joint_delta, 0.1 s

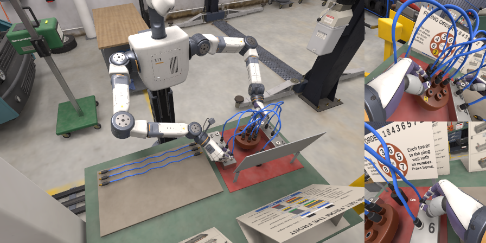R joints 73 18 -102 91 8 -42 145, 607 114 83, 18 76 -63, 98 -21 3, 0, tips 17 37 123, 16 60 126, 6 45 63, -10 43 56, -22 42 50. L joints -1 78 -25 110 74 -2 66, 525 311 119, 34 -81 -47, -93 -38 -2, 0, tips 18 -38 123, 17 -62 126, 7 -45 63, -10 -43 56, -22 -42 51. Torso joints 788. Base. Camera 1010 -290 902, -63 26 -73, 41 91 -4

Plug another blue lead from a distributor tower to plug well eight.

R508498498498522503489499t503537479i508460477m500500500r500500500l501499501 L533513467500526496490499t503463479i508544474m500500500r500500499l500500500 T499 B500500500
